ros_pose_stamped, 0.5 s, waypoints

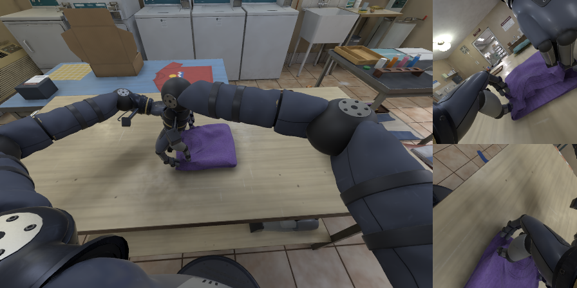R 379 222 898, 14 -34 -93, -37 86 -36, 23, tips 15 28 124, 24 65 126, 6 66 125, -10 41 66, -21 39 59. L 530 279 897, 19 -46 -86, -34 79 -50, 23, tips 15 -27 124, 24 -66 125, 6 -65 125, -10 -41 65, -22 -39 59. Base. Head 18 48. Camera 125 25 1309, 64 21 -74, 31 -95 0
right_pose: {position: {x: 0.3785, y: 0.2220, z: 0.8980}, orientation: {x: -0.198, y: 0.962, z: -0.182, w: 0.037}}
right_gripper: {position: 0.0230}
right_thumb: {thumb_x: 0.0149, thumb_y: 0.0277, thumb_z: 0.1245}
right_index: {index_x: 0.0235, index_y: 0.0653, index_z: 0.1258}
right_middle: {middle_x: 0.0063, middle_y: 0.0661, middle_z: 0.1252}
right_ring: {ring_x: -0.0099, ring_y: 0.0408, ring_z: 0.0656}
right_little: {little_x: -0.0213, little_y: 0.0395, little_z: 0.0590}
left_pose: {position: {x: 0.5301, y: 0.2786, z: 0.8967}, orientation: {x: -0.194, y: 0.946, z: -0.256, w: 0.050}}
left_gripper: {position: 0.0233}
left_thumb: {thumb_x: 0.0151, thumb_y: -0.0273, thumb_z: 0.1243}
left_index: {index_x: 0.0238, index_y: -0.0658, index_z: 0.1253}
left_middle: {middle_x: 0.0059, middle_y: -0.0655, middle_z: 0.1254}
left_ring: {ring_x: -0.0098, ring_y: -0.0410, ring_z: 0.0651}
left_little: {little_x: -0.0216, little_y: -0.0390, little_z: 0.0592}
base: {forward: 0.0000, left: 0.0000, turn_left: 0.000}
head: {pan: 0.316, tilt: 0.837}

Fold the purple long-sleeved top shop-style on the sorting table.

right_pose: {position: {x: 0.3770, y: 0.2265, z: 0.9221}, orientation: {x: -0.198, y: 0.964, z: -0.173, w: 0.036}}
right_gripper: {position: 0.0228}
right_thumb: {thumb_x: 0.0146, thumb_y: 0.0282, thumb_z: 0.1245}
right_index: {index_x: 0.0235, index_y: 0.0654, index_z: 0.1258}
right_middle: {middle_x: 0.0063, middle_y: 0.0659, middle_z: 0.1251}
right_ring: {ring_x: -0.0099, ring_y: 0.0400, ring_z: 0.0657}
right_little: {little_x: -0.0213, little_y: 0.0394, little_z: 0.0592}
left_pose: {position: {x: 0.5245, y: 0.2905, z: 0.9199}, orientation: {x: -0.194, y: 0.948, z: -0.247, w: 0.049}}
left_gripper: {position: 0.0235}
left_thumb: {thumb_x: 0.0151, thumb_y: -0.0271, thumb_z: 0.1239}
left_index: {index_x: 0.0233, index_y: -0.0661, index_z: 0.1249}
left_middle: {middle_x: 0.0059, middle_y: -0.0656, middle_z: 0.1253}
left_ring: {ring_x: -0.0099, ring_y: -0.0401, ring_z: 0.0656}
left_little: {little_x: -0.0211, little_y: -0.0398, little_z: 0.0587}
head: {pan: 0.314, tilt: 0.837}
